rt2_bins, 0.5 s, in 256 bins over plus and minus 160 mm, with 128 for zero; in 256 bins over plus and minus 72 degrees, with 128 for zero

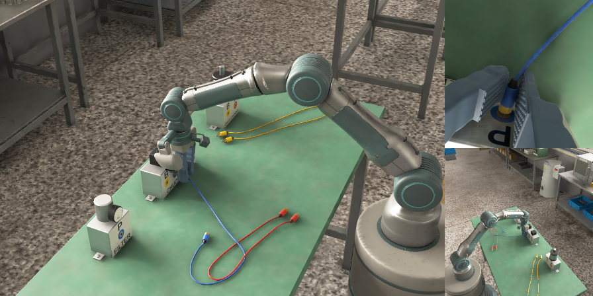R 647 228 47, -3 -1 -100, -16 99 -1, 13. Base. Camera -300 1374 1180, 47 -67 -57, -82 -57 -1

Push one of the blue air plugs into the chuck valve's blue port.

0 134 128 128 128 128 128 255 128 128 128
